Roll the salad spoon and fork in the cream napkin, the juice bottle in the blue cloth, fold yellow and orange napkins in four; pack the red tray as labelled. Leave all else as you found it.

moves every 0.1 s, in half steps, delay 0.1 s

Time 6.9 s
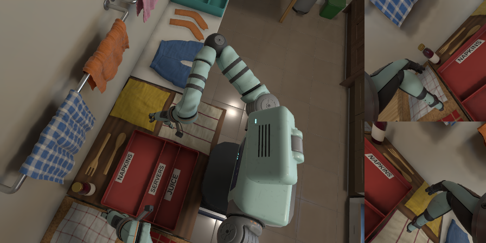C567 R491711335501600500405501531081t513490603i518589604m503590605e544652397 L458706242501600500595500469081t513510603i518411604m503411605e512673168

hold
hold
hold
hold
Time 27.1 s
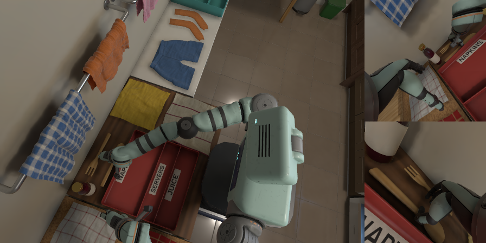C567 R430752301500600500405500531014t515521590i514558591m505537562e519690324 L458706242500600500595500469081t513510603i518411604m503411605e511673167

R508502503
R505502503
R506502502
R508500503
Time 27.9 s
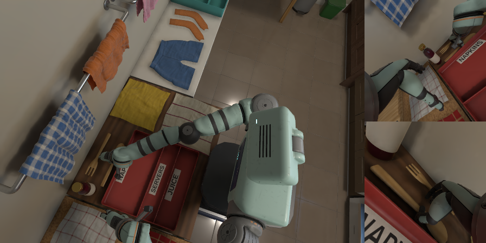C567 R430754301500600500405500531013t514522589i514558591m505537562e521691319 L458706242500600500595500469081t513510603i518411604m503411605e511673167

Rt499498502
hold
hold
hold
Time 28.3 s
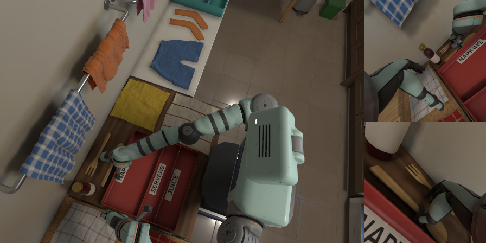C567 R430753301500600500405500531014t514521590i514558591m505537562e521691319 L458706242500600500595500469081t513510603i518411604m503411605e511673167

Re497502512
R506498509t500498502
R505498518
R504498519
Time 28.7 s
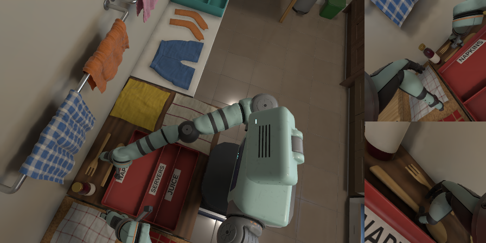C567 R430753302500600500405500531014t514521590i514558591m505537562e520691321 L458706242500600500595500469081t513510603i518411604m503411605e511673167

R504500519t499498501
R507500519
R507500519
R504500519t498499501
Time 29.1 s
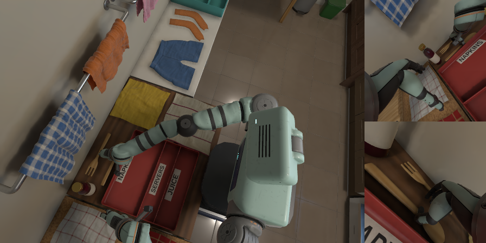C567 R430753305500600500405500531015t515520591i514558591m505537562e518690328 L458706242500600500595500469081t513510603i518411604m503411605e511673167

R504500519
R504500519
R503500521t498500500
R504500519t498501500
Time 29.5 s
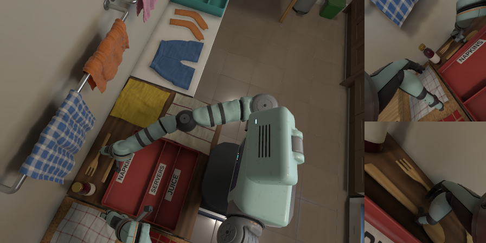C567 R429753309500600500405500531016t514519591i514558591m505537562e518690332 L458706242500600500595500469081t513510603i518411604m503411605e511673167

R504500519
R505500518
R505498518
Rt501500500
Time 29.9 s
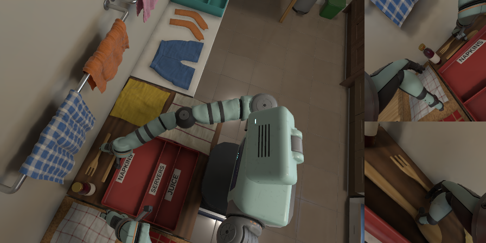C567 R429754312500600500405500531014t513521591i514558591m505537562e517690336 L458706242500600500595500469081t513510603i518411604m503411605e511673167

Rt501500500
hold
hold
R506488502
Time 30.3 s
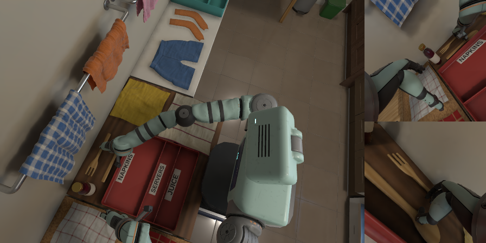C567 R429754313500600500405500531014t513521591i514558591m505537562e517690337 L458706242500600500595500469081t513510603i518411604m503411605e511673167

R507480500
R507482497
R509488494
R514492485
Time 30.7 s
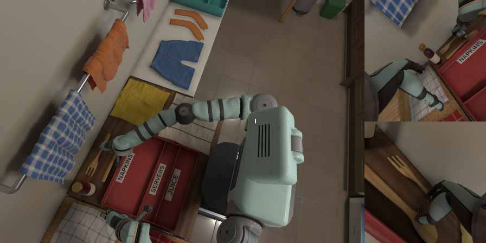C567 R429751313500600500405500531014t514521591i514558591m505537562e517688339 L458706242500600500595500469081t513510603i518411604m503411605e511673167

R518492480
R517494478
R518496480
R514496485
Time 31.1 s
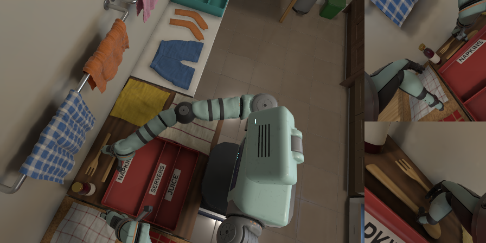C567 R432751308500600500405500531014t514521591i514558591m505537562e517687339 L458706242500600500595500469081t513510603i518411604m503411605e511673167

R510498492
R507504497
R504508501
R504506501
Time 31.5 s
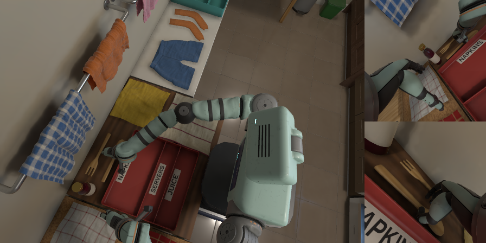C567 R433751306500600500405500531014t514521591i514558591m505537562e517687339 L458706242500600500595500469081t513510603i518411604m503411605e511673167

hold
hold
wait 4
R502498501
hold
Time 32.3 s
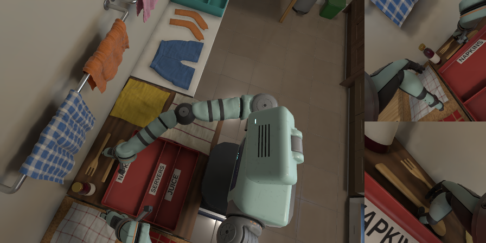C567 R433753306500600500405500531014t514521591i514558591m505537562e517688339 L458706242500600500595500469081t513510603i518411604m503411605e511673167

hold
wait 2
R505498503
R505500503
R504502501
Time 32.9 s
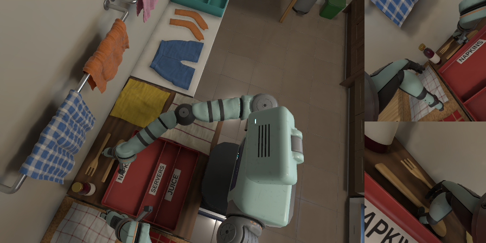C567 R433753306500600500405500531014t514521591i514558591m505537562e517688338 L458706242500600500595500469081t513510603i518411604m503411605e511673167

R504502501
R503502502
R503502502
hold
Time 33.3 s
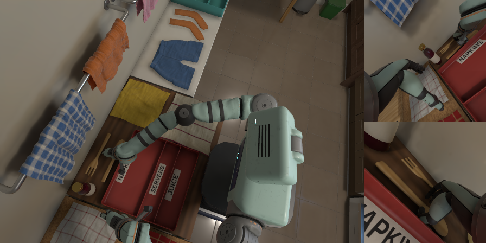C567 R433754306500600500405500531014t514521591i514558591m505537562e517689337 L458706242500600500595500469081t513510603i518411604m503411605e511673167

R504500501
R504502501
R504502501
R506502502
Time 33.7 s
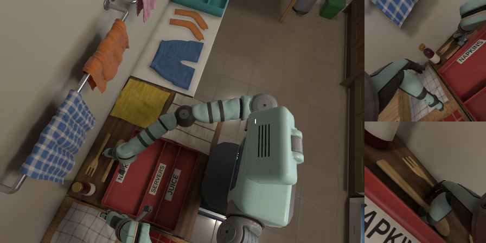C567 R433755306500600500405500531014t514521591i514558591m505537562e517690337 L458706242500600500595500469081t513510603i518411604m503411605e511673167

R505504503t501500500i500500501
R503506502
R503496502
hold
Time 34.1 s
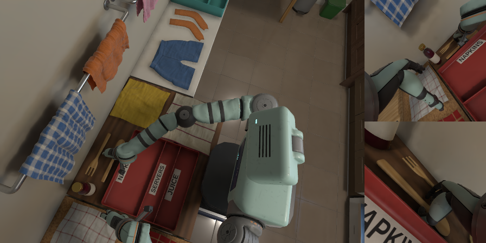C567 R433756306500600500405500531014t514521590i514558591m505537562e517690336 L458706242500600500595500469081t513510603i518411604m503411605e511673167

hold
Ri499501501
hold
Ri499502501
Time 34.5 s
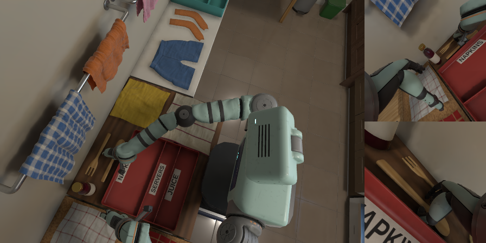C567 R433755306500600500405500531014t514521591i514557591m505537562e517690337 L458706242500600500595500469081t513510603i518411604m503411605e511673167

Rt500504500i500497501
Rt500505500i500495500
Rt500505500i501495500
Ri501495500
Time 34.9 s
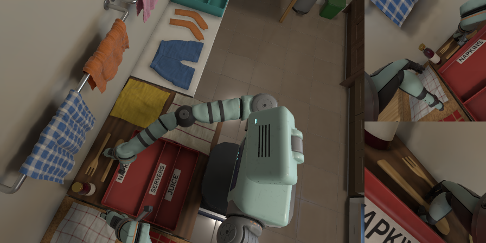C567 R433755306500600500405500531009t514524591i514555592m505537562e517690337 L458706242500600500595500469081t513510603i518411604m503411605e511673167

Ri500495500
Rt500501500i500495500
Rt500502500i500495500
Rt500499499i500499499
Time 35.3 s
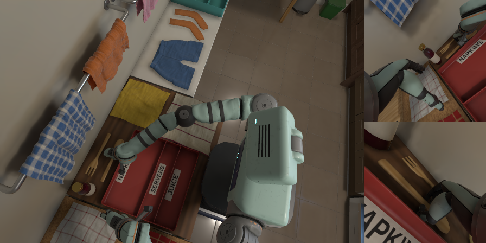C567 R433755306500600500405500531005t514526591i515550592m505537562e517690337 L458706242500600500595500469081t513510603i518411604m503411605e511673167

Rt500502498i500498498m500500498
Rm500500497
R504496501t501504498i501497499
Rt501503499m500500497
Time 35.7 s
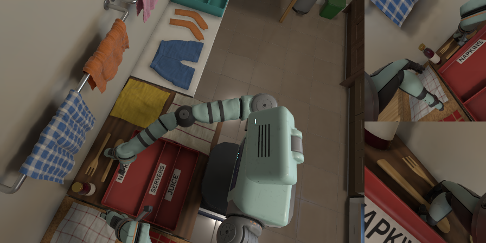C567 R433756306500600500405500531005t514526590i515550591m505537561e517690337 L458706242500600500595500469081t513510603i518411604m503411605e511673167

hold
Ri500497499m500500497
R505498503t500503499i500496499
Rt500504499m500500497
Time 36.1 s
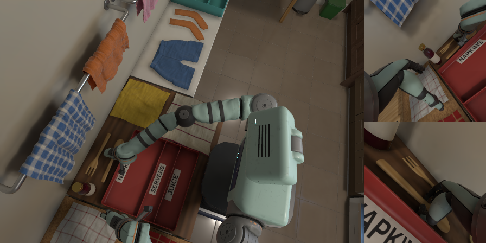C567 R433755306500600500405500531004t515526590i516549591m505537557e517690337 L458706242500600500595500469081t513510603i518411604m503411605e511673167

hold
R504498501
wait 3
R504496501
hold
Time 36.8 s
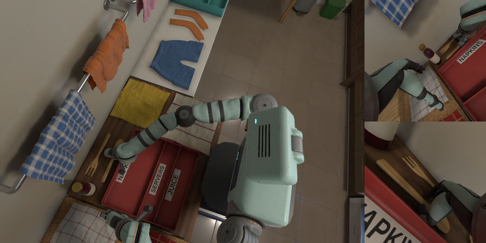C567 R433755306500600500405500531004t515526590i515549591m505537555e517690337 L458706242500600500595500469081t513510603i518411604m503411605e511673167

R503498502
hold
hold
R503490502
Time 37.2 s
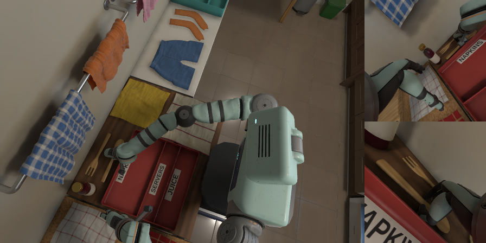C567 R433755306500600500405500531004t515526590i515549591m505537555e517690337 L458706242500600500595500469081t513510603i518411604m503411605e511673167

R504482501
R504478501
R505476503
R505476503
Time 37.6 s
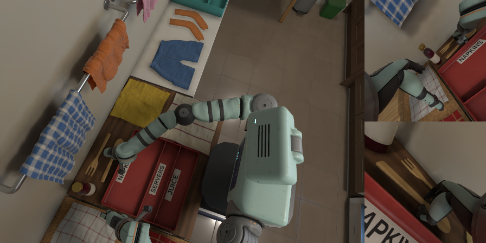C567 R433752306500600500405500531004t515526590i515549592m505537555e517688338 L458706242500600500595500469081t513510603i518411604m503411605e511673167

R503478502
R504478501
R504478501
R503480502
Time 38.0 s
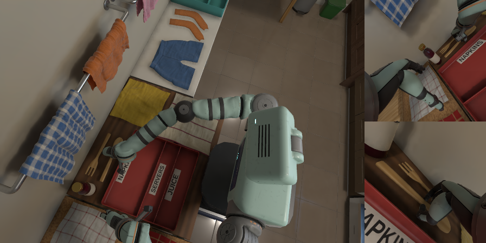C567 R433748306500600500405500531004t515526590i515549592m505537555e516685340 L458706242500600500595500469081t513510603i518411604m503411605e511673167

R503480502
R504478501
R504478501
R503478502
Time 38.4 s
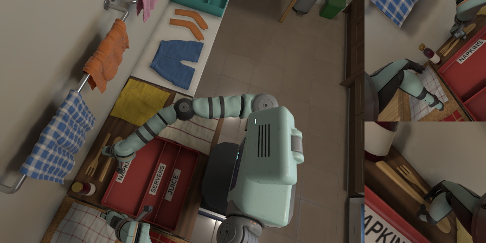C567 R433744306500600500405500531004t515526590i515549592m505537555e516682341 L458706242500600500595500469081t513510603i518411604m503411605e511673167

R503478502
R504478501
R504480501502500501500
R503486502
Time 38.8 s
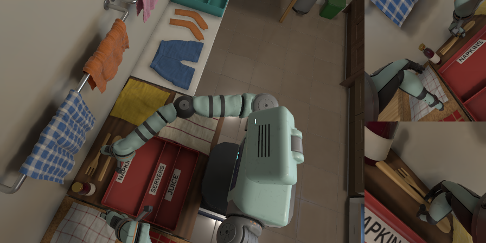C567 R433740306500600500405500531004t515526590i515549592m505537555e515680342 L458706242500600500595500469081t513510603i518411604m503411605e511673167

hold
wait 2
Lm500501500
Li498500500m500513500
Li497500500m500540488
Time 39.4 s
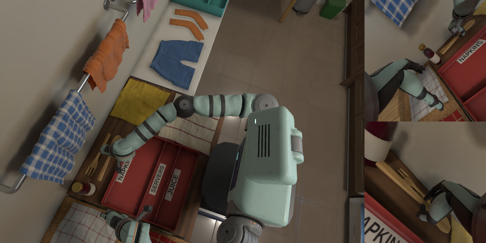C567 R433740306500600501405500531004t515526590i515549592m505537555e515679342 L458706242500600500595500469081t513510603i518411604m503411605e511673167

Li496500500m501547471
Li497500500m502537460
Li498500500m502517468
hold
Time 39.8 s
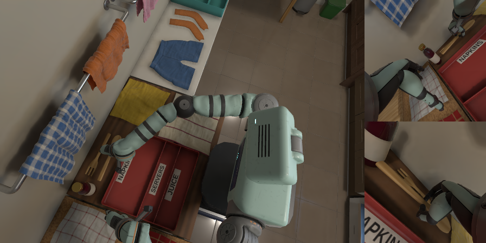C567 R433740306500600501405500531004t515526590i515549592m505537555e515679342 L458706242500600500595500469063t513510603i514411604m504458580e511673167

hold
Lm500500498
R518494505 L501498506t500495501i500505501
R543490511 L499502516t500491500i499510498
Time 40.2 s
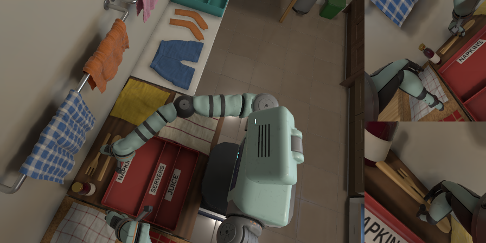C567 R433740306500600501405500531004t515526590i515549592m505537555e515679342 L458706242500600500595500469061t513511603i513411604m505463563e511673167

R558486517 L496506524t500488495i500511495
R562486519 L496508528t500487489i500512489
R559488515 L496508528t500488487i500511488
R557490511e510488543 L494508527t500489491i500510492
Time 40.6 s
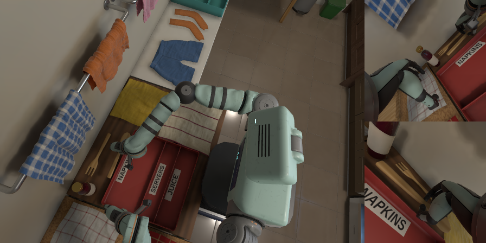C567 R445738309499600501405499531004t515526590i515549592m505537555e516673355 L456708247500600500595500469038t513495598i513427597m505463562e507677171

R554490512 L493510529t501489495i501510496
R550492511 L491512532t501490498
R546496511 L491512535t501495499i501505500
R544496510 L492514538i500504500
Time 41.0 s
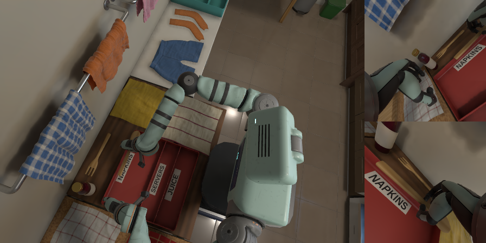C567 R457736312499600501405499531004t515526590i515549592m505537555e519670364 L454711254500600500595500469020t514483591i514438591m505463562e501682176

R542496509 L491516542i500503500
R541498510e507482514 L489516546
R541498510e507478512 L490518548t500497500
R539498509e507484514 L489520550t500497499i501504499m500500499
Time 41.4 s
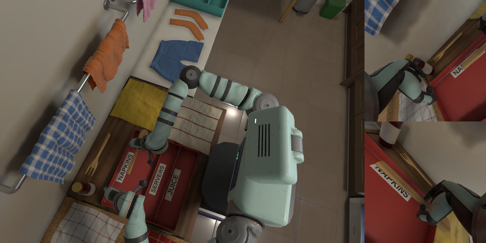C567 R464737314499600501405499531004t515526590i515549592m505537555e521666368 L451715262501600500595499469017t514482590i514441591m505463562e495687185

R538500508 L488522552t500499500i500501500m500501500
R535500509 L486522553t500498499i501503499
R533500508 L485522555t500500501i500498501
R532498506 L484522554
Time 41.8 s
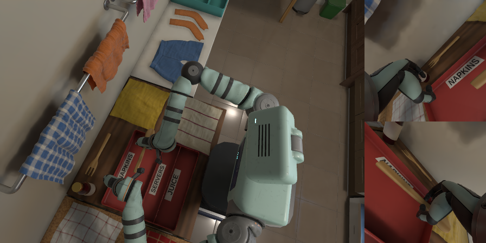C567 R473737315499600501405499531004t515526590i515549592m505537555e522663371 L447722275501600500595499469013t514479590i515444591m505464562e490693195

R530498505 L483522551m500499500
R528500504 L481524547
R526500505 L479524543
R524500504 L478522541
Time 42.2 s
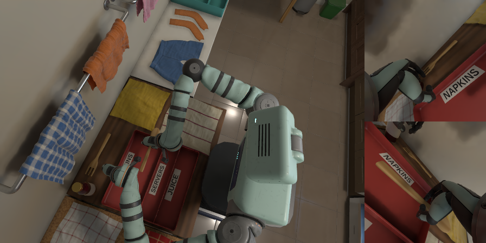C567 R479738317499600501405499531004t515526590i515549592m505537555e523662373 L443728286501600500595499469015t514480591i515442592m505463562e487697207

R521498502t501503499i501496497m500501499 L476522537
R518498502 L472522532501500503500
R516500501 L470522531
R514500500 L467520531
